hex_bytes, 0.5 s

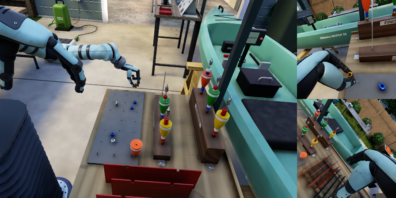R -141 170 232, 0 100 0, 99 0 14, 81, tips 13 -10 103, 18 89 104, 3 90 105. L -24 552 786, 23 87 -44, -88 0 -47, 3, tips 12 -28 104, 14 -49 106, 6 -37 56. Base. Camera 616, 5 63 77, 100 -7 0

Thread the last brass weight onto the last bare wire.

800800800800800800000800800800800800800800800800D015BB55E800800800FFF8008008008008008008007FF7ED800800800
